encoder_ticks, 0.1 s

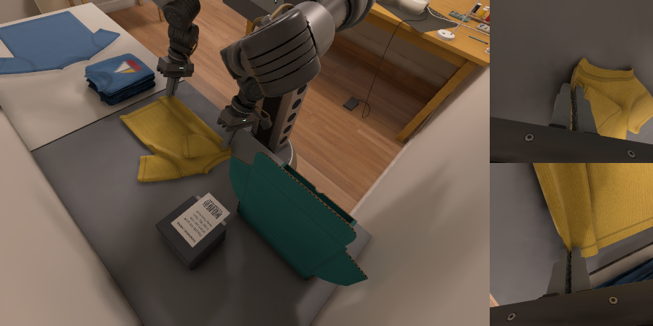R joints 95 -1 -125 123 -67 -34 -62, 430 -73 24, 39 3 -92, 92 7 39, 3. L joints 95 21 -132 137 -68 -46 118, 405 223 23, 39 2 -92, 92 7 39, 4. Torso joints 699. Base. Camera 718 593 625, -43 -38 -82, -77 64 10
3133,2038,623,3445,1281,1659,1342,3,3125,2282,543,3607,1276,1525,3388,4,699,0,0,2048

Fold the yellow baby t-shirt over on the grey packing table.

3132,2040,622,3446,1281,1658,1341,0,3126,2274,540,3608,1270,1525,3403,6,699,0,0,2048
